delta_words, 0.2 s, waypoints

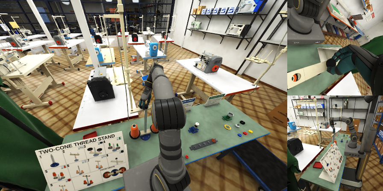R 12 418 401, 0 100 0, -63 0 -77, 28, tips 13 19 105, 18 60 105, 3 60 105. Base. Camera 774, 0 64 77, 100 0 0

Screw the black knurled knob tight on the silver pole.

R left 1 near 1 cw 12 close 5t500500500i500496500m500495500 B500500500
